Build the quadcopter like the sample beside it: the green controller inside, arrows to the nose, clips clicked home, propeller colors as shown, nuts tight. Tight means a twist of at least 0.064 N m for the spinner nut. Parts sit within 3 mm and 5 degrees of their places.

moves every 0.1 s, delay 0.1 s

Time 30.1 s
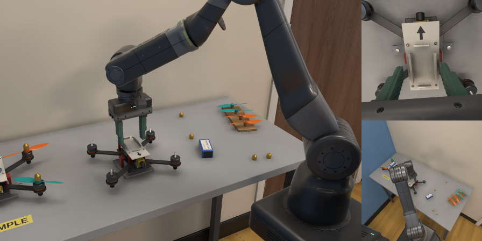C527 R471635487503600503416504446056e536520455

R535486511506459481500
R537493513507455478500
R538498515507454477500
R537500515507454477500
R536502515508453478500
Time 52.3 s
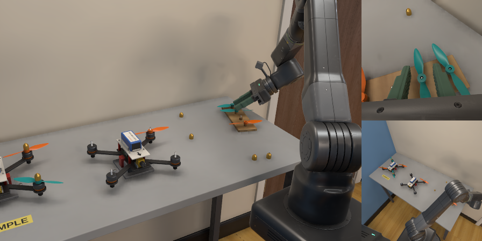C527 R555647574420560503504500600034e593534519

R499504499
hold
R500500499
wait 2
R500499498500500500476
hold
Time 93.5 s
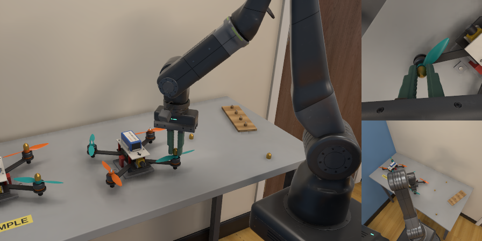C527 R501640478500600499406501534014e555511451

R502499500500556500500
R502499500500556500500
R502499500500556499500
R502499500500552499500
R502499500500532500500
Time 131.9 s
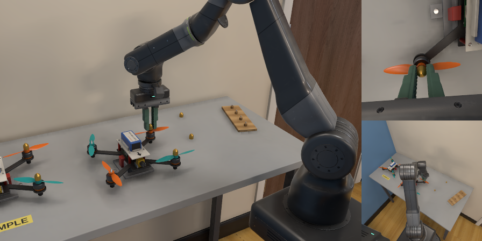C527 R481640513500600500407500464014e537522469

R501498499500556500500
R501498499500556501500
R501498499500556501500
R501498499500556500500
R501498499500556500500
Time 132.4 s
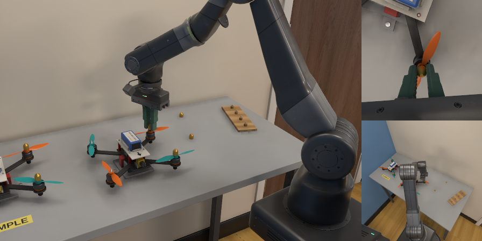C527 R481640513500600500423500564014e538522469

R501498499500556500500
R501498499500556500500
R501498499500552500500
R501498500500533500500
hold
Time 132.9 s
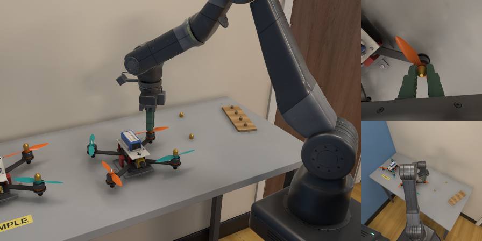C527 R481640513500600500517500599014e538522469

hold
hold
R501498499500500500510
R501498499500500501508
hold
R501498500500500500500
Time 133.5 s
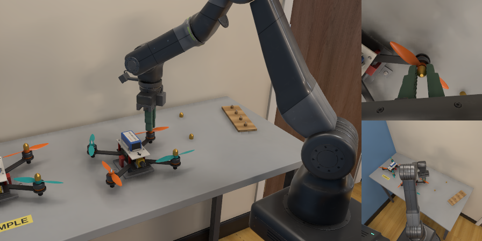C527 R481640513500600500527500596021e538522469

R501499500
hold
R502500499500487500500
R502500499500463500500
R501499500500446500500
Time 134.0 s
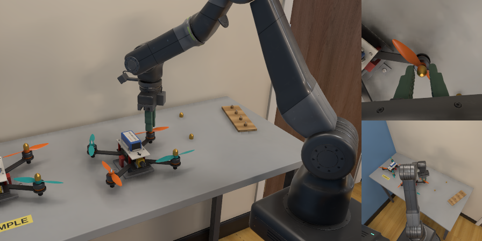C527 R481640513500600500511500599022e538522469

R501499500500441500500
R501499500500441500500
R501499499500441500500
R501499499500441500500
R501499500500441500500
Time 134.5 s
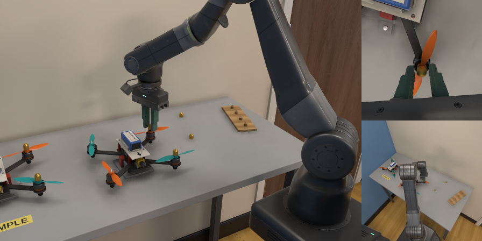C527 R481640513500600500416500554022e537522469

R501499500500441500500
R502499500500441500500
R502499499500441500500
R501499499500441500500
R501499500500441500500
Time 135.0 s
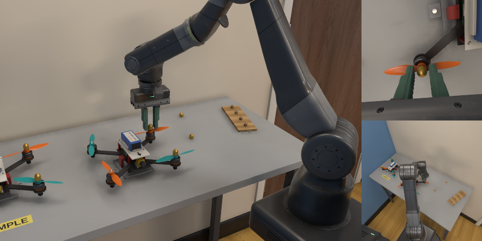C527 R481640513500600500415500448022e538522469

R501500500500441500500
R501500500500441500500
R501499499500441500500
R502498499500441500500
R502499500500441500500
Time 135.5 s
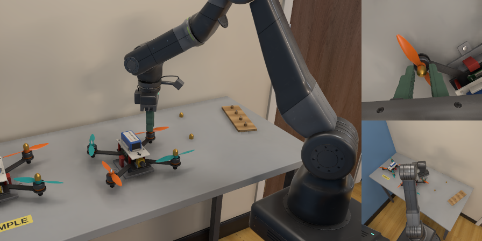C527 R481640513500600500510500400022e537522469

R501499500500441500500
R501499500500441500500
R501499499500441501500
R501499499500441501500
R501499500500454500500
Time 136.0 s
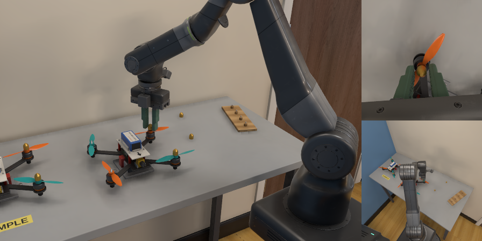C527 R481640513500600500594500465022e538522469

R501499500500478500500
hold
hold
R501499500501500500487
hold
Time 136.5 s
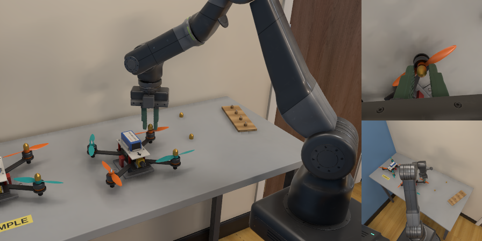C527 R481640513500600500600500496022e538522469

hold
R502499499
hold
hold
R501499499500504500500
R501499499499525500495
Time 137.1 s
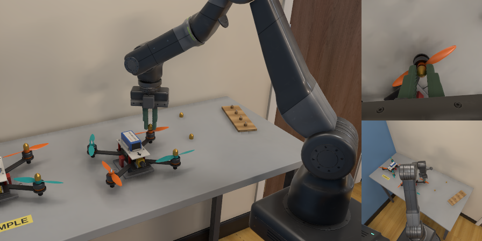C527 R481640513500600501600500496014e538522469

R501499499499547501500
R501499499500557500500
R501499499500559500500
R501499499500559500500
R501499499500559500500
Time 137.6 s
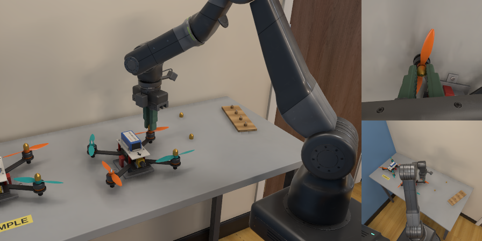C527 R481640513500600500565500424014e538522469

R501499499500559500500
R501499500500559500500
R501499500500559500500
R501499500500559501500
R501499500500559501500
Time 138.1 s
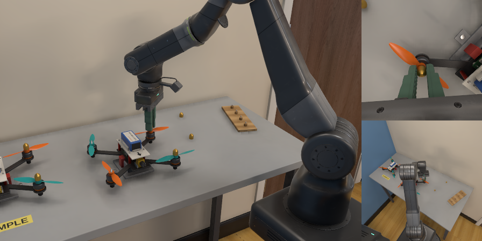C527 R481640513501600500460500408014e537522469

R501499500500560500500
R501499500500560500500
R501499500500559500500
R501499500500559500500
R501499500500559500500
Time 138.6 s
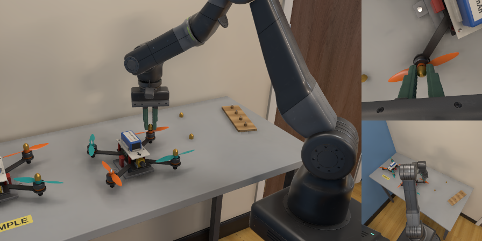C527 R481640513500600500400500496014e537523469

R501499500500559500500
R501499500500559500500
R501499500500559500500
R501499500500559500500
R501499500500559500500
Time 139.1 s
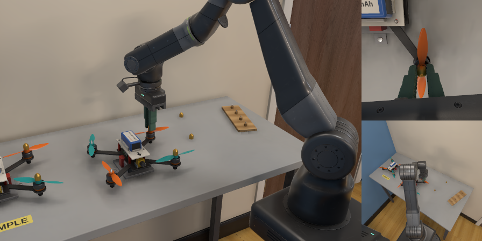C527 R481640513500600500453500588014e537523469

R501499500500555500500
R501499499500534500500
R502499499500512500500
hold
hold
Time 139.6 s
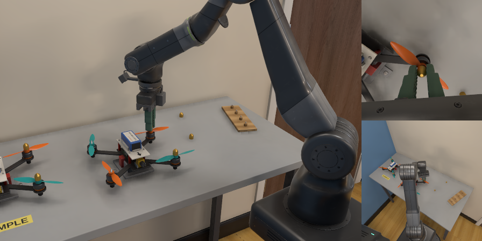C527 R481640513500600500526500596014e538522469

R502499500500500500510
R501499500500500500508
hold
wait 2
R502499499
R502499499500496500500
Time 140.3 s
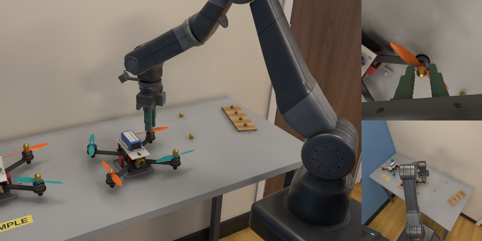C527 R481640513500600500527500596022e537522469

R501499499500475500500
R501499500500453500500
R501499500500443500500
R501499500500441500500
R501500499500441501500
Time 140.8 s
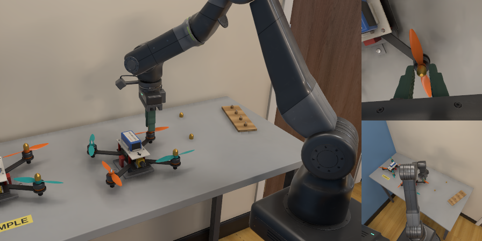C527 R481640513500600500458500591022e537522469

R501500499500441501500
R502499500500441500500
R501498500500441500500
R501499500500441500500
R501499499500441500500
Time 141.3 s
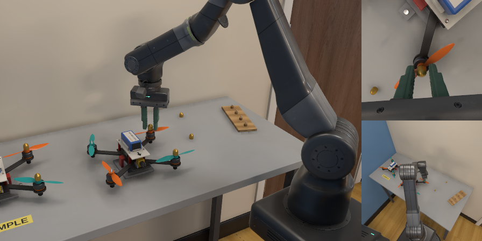C527 R481640513500600500400500502022e538522469

R502499499500441500500
R501499500500441500500
R501499500500441500500
R501499500500441500500
R501499499500441501500
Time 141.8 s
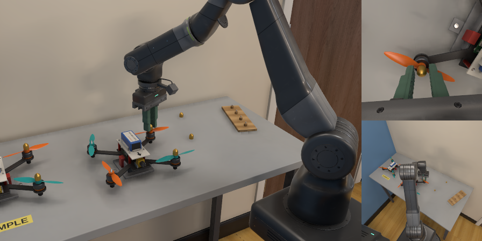C527 R481640513501600500455500411022e537523469

R501499499500440501500
R502499500500440500500
R502499500501441500500
R501500500501441500500
R501499499500441500500
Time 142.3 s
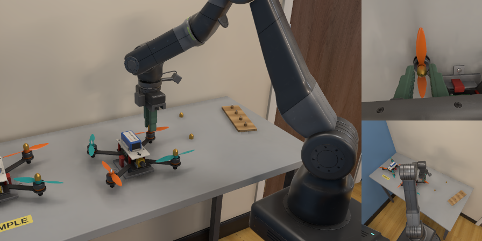C527 R481640513500600500562500421022e538522469

R501499499500441500500
R501499500500445500500
R501499500500466500500
R501499500500488501500
hold
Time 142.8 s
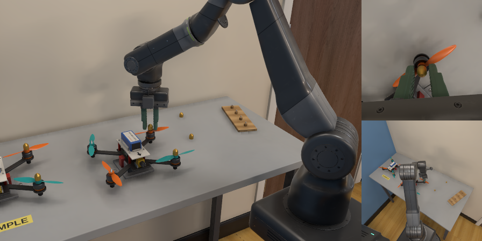C527 R481640513500600500600500496022e537523469

hold
R502499499500501500487
hold
R501499500500500500500
hold
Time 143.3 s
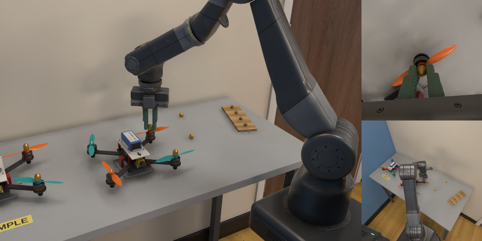C527 R481640513500600500600500496014e538522469

R501499500500504500500
R501499500500525500495
R501499500500547500500
R501499500500557500500
R501499500500559500500
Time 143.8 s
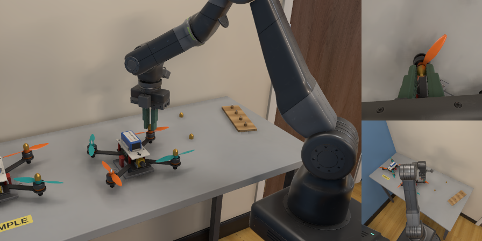C527 R481640513500600500587500450014e538522469

R502499500500559500500
R502499500500559500500
R502499500499559500500
R502499499499559500500
R502499499500559500500
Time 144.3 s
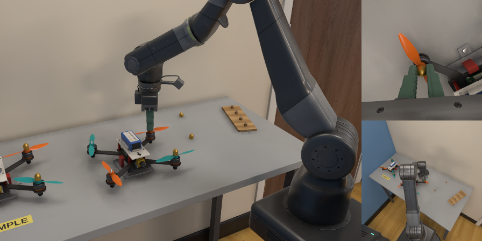C527 R481640513500600500493500400014e538522469

R502499499500559500500
R502499499499559500500
R502499499499560500500
R501499499500560500500
R501499499500559500500
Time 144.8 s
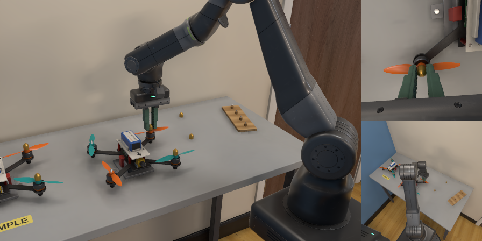C527 R481640513500600500407500464014e538522469

R501499499499559500500
R501499499499559500500
R501499499500559500500
R501499499500559500500
R501499499500559500500
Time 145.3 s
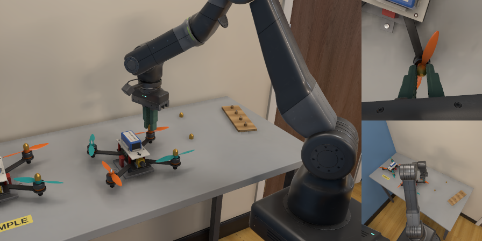C527 R481640513500600500427500568014e537523469

R501499499500559500500
R501499499500559500500
R501499500500555500500
R501499500500535500500
hold
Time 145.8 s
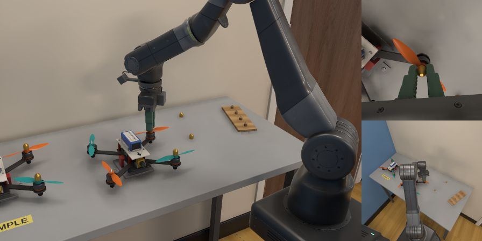C527 R481640513500600500522500597014e537522469

hold
hold
R501499499500500500510
R501499499500500500508
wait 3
R501499500
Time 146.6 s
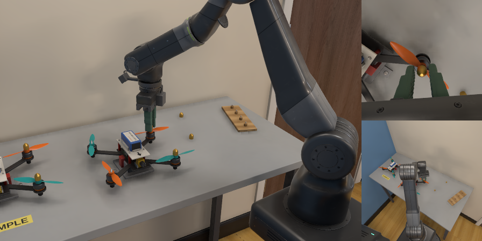C527 R481640513500600500527500596022e537523469

R501499500500487501500
R501499500500463501500
R502499500500446500500
R502500500500441500500
R501500499500441500500
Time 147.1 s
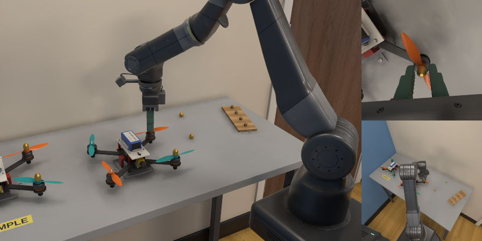C527 R481640513500600500479500598022e538522469

R501499499500441500500
R501499499500441500500
R501499500500441500500
R501499500500441501500
R501499500500441501500
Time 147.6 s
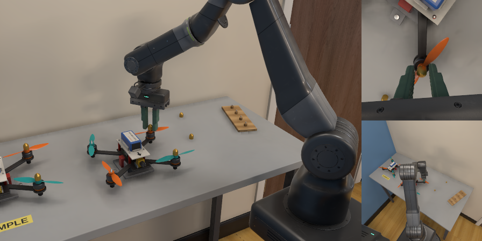C527 R481640513501600500403501524022e537523469

R502499500500441500500
R502499499500441500500
R501499499500441500500
R501499500500441500500
R501499500500441500500
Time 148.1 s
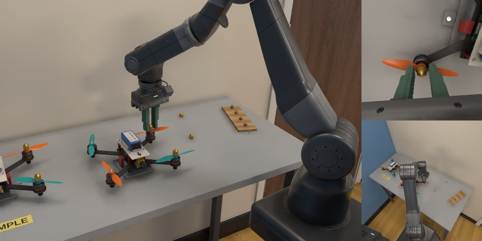C527 R481640513500600500437500423022e537523469

R501499500500441500500
R501499499501441501500
R501499499500441501500
R502499500500441500500
R501499500500441500500
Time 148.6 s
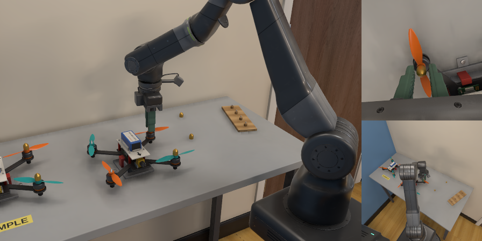C527 R481640513500600500542500409022e537522469

R501499499500441500500
R501499499500441500500
R501499500500454501500
R501499500500478501500
hold
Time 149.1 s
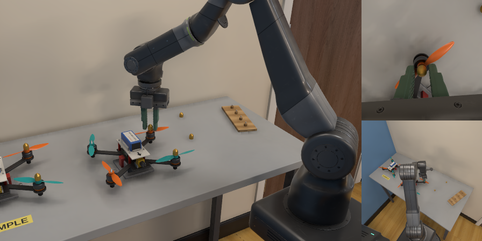C527 R481640513500600500600500491022e537523469

hold
R502499500501500500487
hold
R501499499500500500500
hold
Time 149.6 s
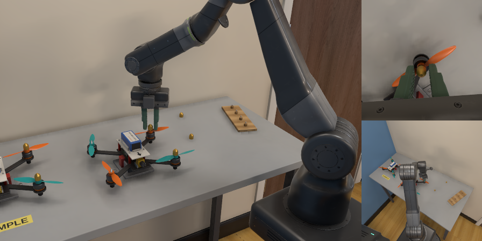C527 R481640513500600500600500496018e538522469

hold
hold
R501499499500504500495
R501499499500525500500
R501499499500547500500
R501499499500557500500
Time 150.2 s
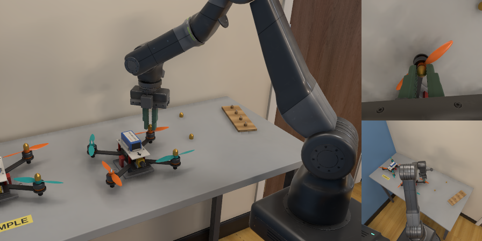C527 R481640513500600500595500470014e538522469

R501499499499559500500
R501499499499559500500
R501499499500559500500
R501499499500559500500
R501499499500559500500
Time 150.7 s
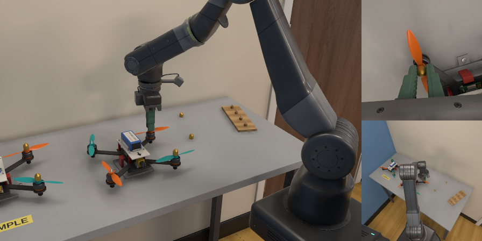C527 R481640513500600500515500401014e537522469

R501499500500559500500
R501499500500560500500
R501499500500560501500
R501499500500559501500
R501499500500559500500
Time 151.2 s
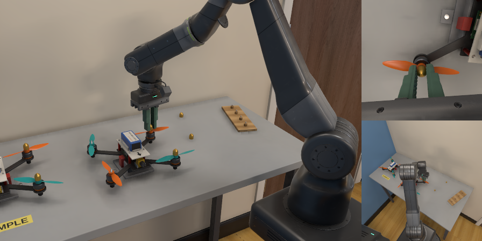C527 R481640513500600500417500444014e537522469

R501499500500559500500
R501499500500559500500
R501499500500559500500
R501499500500559500500
R501499500500559500500
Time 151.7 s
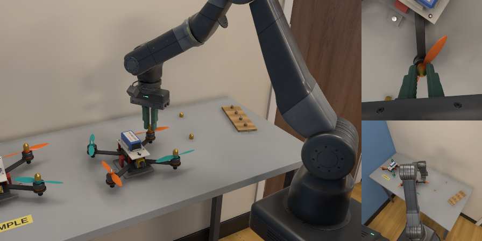C527 R481640513500600500413501550014e537523469

R501499500500559500500
R501499500501559500500
R501499500501559500500
R501499500500555500500
R501499499500535500500
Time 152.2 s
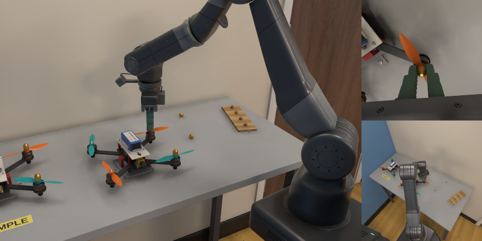C527 R481640513500600500507500600014e537523469

hold
hold
hold
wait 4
R501499499500500501510
R501499499500500501508
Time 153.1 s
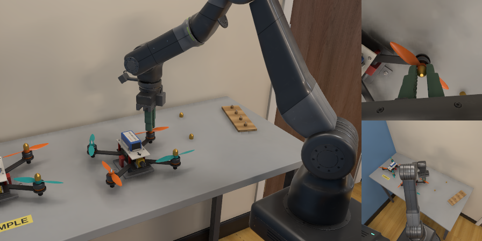C527 R481640513500600500526500596014e537523469

hold
hold
R501499499500487500500
R501499500500463500500
R502499500500447500500
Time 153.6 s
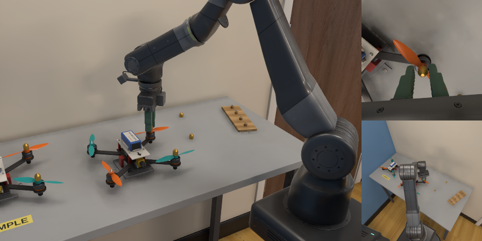C527 R481640513500600500511500599022e538522469

R502500500500442500500
R501500499500441500500
R501499499500441500500
R501499500500441500500
R501499500500441501500
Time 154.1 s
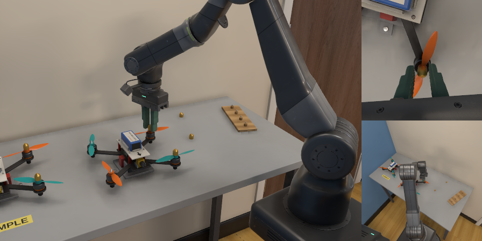C527 R481640513500600500416500555022e537523469

R501499500500441501500
R502499500500441500500
R502499499500440500500
R501499499500440500500
R501499500501441500500
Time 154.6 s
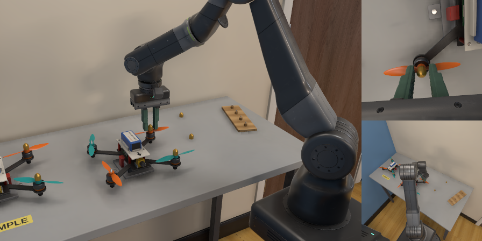C527 R481640513500600500415500448022e537523469

R501499500500441500500
R501499499500441500500
R501499500500441500500
R501499500500441500500
R501499500500441500500
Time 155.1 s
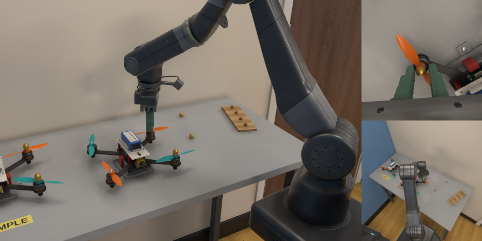C527 R481640513501600500510500401022e537523469

R502499499500441501500
R502499499500441501500
R501499500500441500500
R501499500500441500500
R501499499500454500500
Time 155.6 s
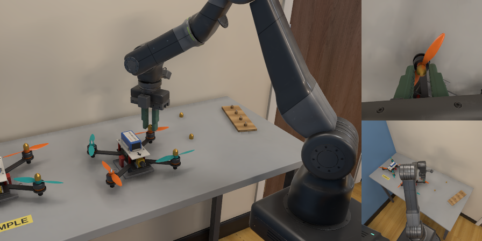C527 R481640513500600500594500466022e537523469

R501499499501478500500
hold
R501499500500500501500
hold
hold
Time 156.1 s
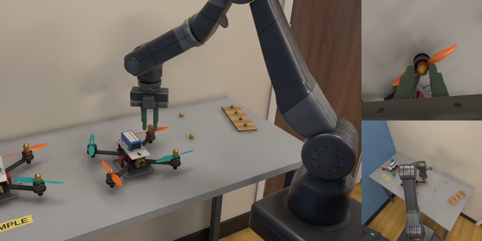C527 R481640513500600500600500496022e537522469

R502499499500500500478
hold
R501499500
hold
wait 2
R501500500500514500500
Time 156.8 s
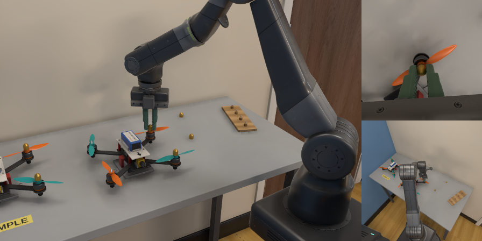C527 R481640513500600500600500496013e538522469

R501500500500537500500
R501500500500553500500
R501500500500558500500
R502500500500559500500
R502499500500560500500
